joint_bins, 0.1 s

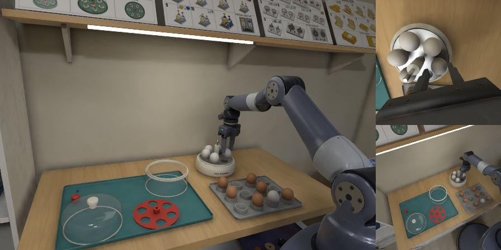R joints 19 66 38 0 76 -24, 667 -210 107, 0 0 -100, 8 -100 0, 47. Torso joints 572. Base. Camera -52 612 540, 75 -59 -29, -60 -79 7

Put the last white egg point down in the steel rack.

129 114 154 128 116 135 125 128 128 128 128
